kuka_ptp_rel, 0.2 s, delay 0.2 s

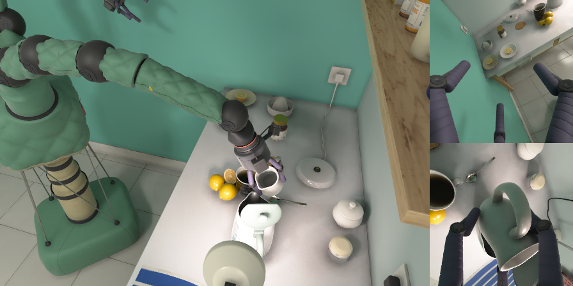R joints 48 49 7 39 -9 43 84, 567 -787 212, 36 -28 -89, 65 -60 46, 73. L joints -4 -8 27 116 78 28 58, 501 32 417, 52 -70 -50, -79 -61 2, 102. Torso joints 261. Camera 169 -1190 869, 35 64 -69, 88 -48 1

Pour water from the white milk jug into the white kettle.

R: GRIP(63.9)
